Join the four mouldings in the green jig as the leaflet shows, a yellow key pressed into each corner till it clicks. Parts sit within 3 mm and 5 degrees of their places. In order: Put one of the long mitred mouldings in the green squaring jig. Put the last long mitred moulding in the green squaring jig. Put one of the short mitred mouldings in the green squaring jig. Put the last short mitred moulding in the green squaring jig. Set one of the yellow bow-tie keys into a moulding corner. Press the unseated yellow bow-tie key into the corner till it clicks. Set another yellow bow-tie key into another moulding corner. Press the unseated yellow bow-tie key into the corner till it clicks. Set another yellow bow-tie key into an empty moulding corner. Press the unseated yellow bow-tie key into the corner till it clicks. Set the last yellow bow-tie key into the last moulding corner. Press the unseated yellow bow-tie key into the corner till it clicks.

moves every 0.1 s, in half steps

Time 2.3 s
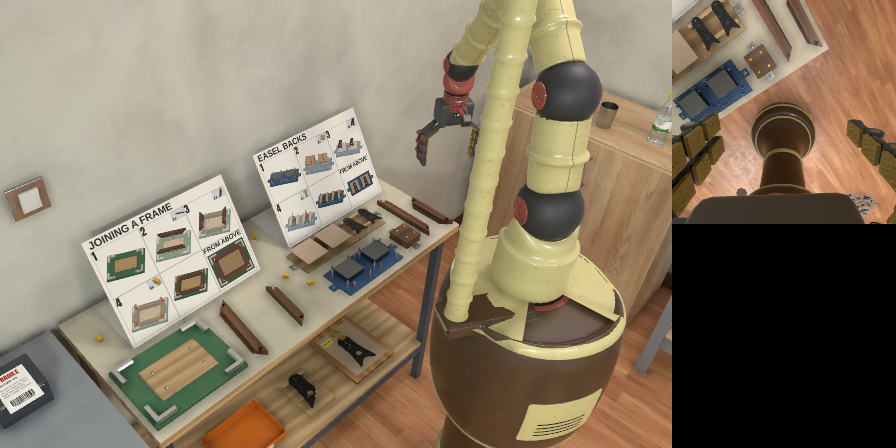C540 R583744614500600501596500527132e599599543

R502496498
B500503501
B501512504
B502524509
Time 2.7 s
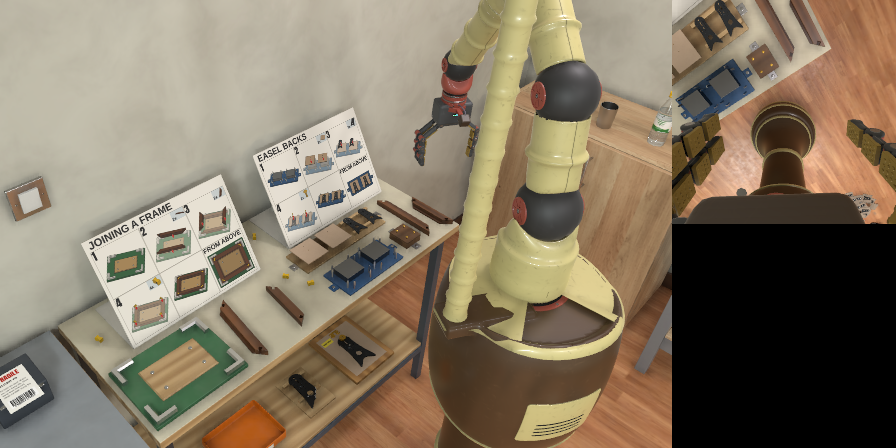C540 R580744613499600500596500528132e597599542

R493498497 B504536513
R489498496 B504546517
B505554520
B505561523
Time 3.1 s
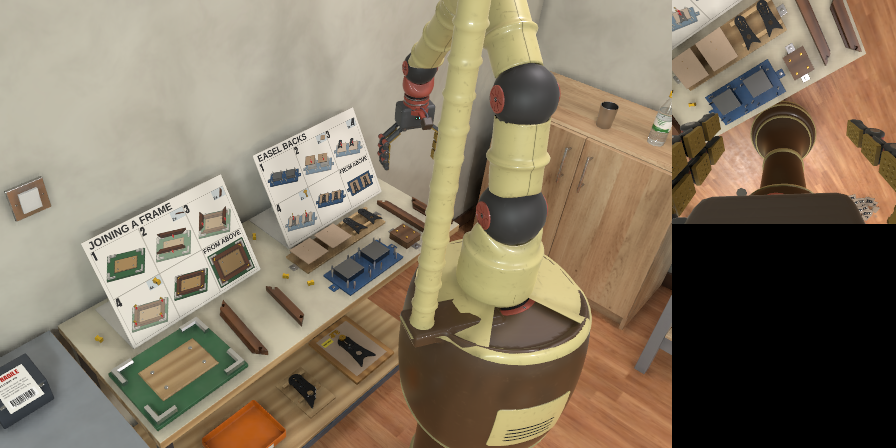C540 R553744607500600501595500533132e577599538

B505565524
B505566525
B505564524
B505560522
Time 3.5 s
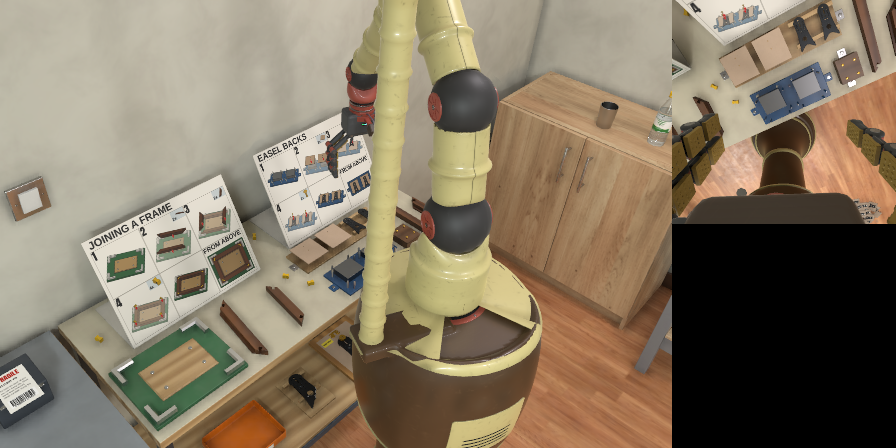C540 R519744598500600501592500539132e547599530

B505553520
B504545517
B503534513
B502522508
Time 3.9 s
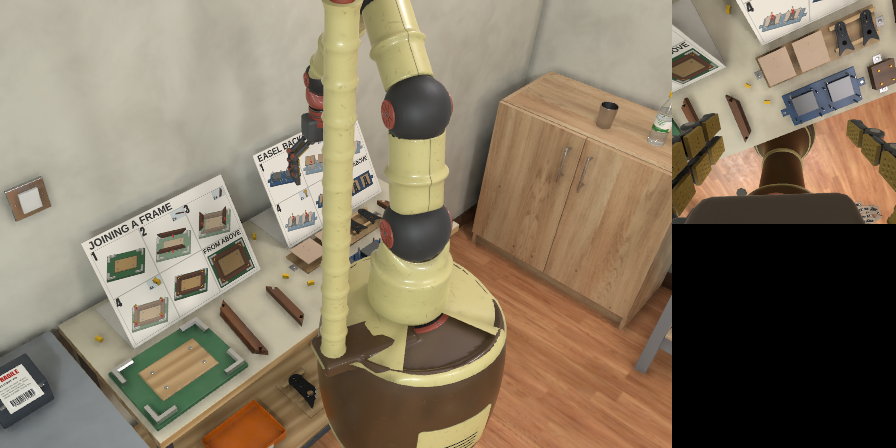C540 R497744590500600501590499543132e527599524

B501510504
hold
hold
hold
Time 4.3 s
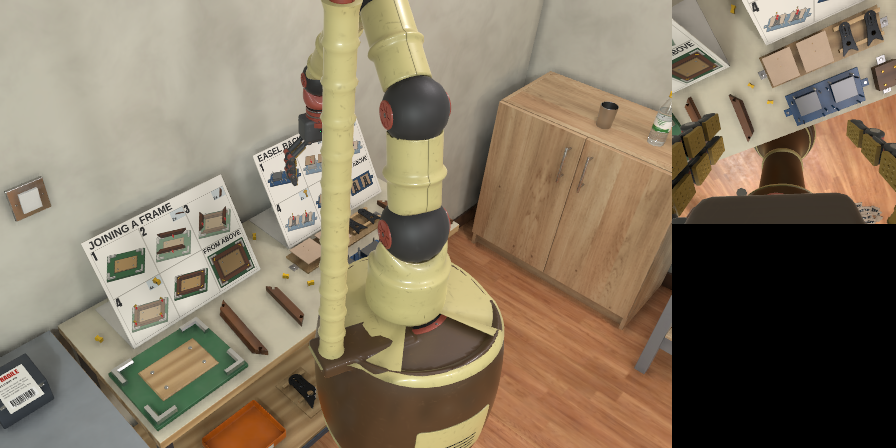C540 R496744590500600501590500543132e524599523

hold
hold
hold
hold
